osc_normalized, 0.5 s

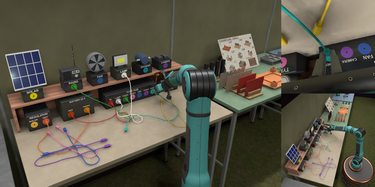R 819 -96 54, 70 20 -69, -27 96 0, 12. Base. Camera -638 446 819, 86 -25 -45, -28 -96 -1

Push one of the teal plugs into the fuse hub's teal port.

[0.042, 0.011, -0.008, 0.002, -0.007, -0.007, 0.99, 0.000, 0.000, 0.000]
